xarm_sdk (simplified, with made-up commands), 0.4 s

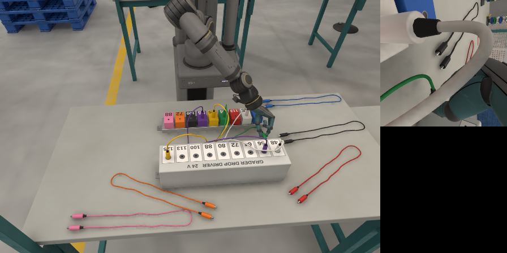R 475 210 51, 58 -7 -81, -4 99 -11, 3, tips 13 29 104, 13 51 105, 5 38 53. Base. Camera 1087 -102 748, -69 4 -72, 7 100 -1
arm.set_servo_cartesian([475.0, 209.8, 51.3, -172.1, 35.0, -173.4])
arm.set_gripper_position(31)
arm.move_thumb(12.8, 28.9, 104.3)
arm.move_index(13.0, 50.7, 105.1)
arm.move_middle(5.5, 38.0, 52.7)
base.move(0.0, 0.0, 0.0)

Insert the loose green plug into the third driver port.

arm.set_servo_cartesian([479.9, 206.8, 113.4, -174.2, 23.5, -185.0])
arm.set_gripper_position(0)
arm.move_thumb(13.7, 36.7, 102.0)
arm.move_index(13.9, 43.3, 103.0)
arm.move_middle(5.5, 38.0, 52.5)
base.move(0.2, 0.1, 0.0)
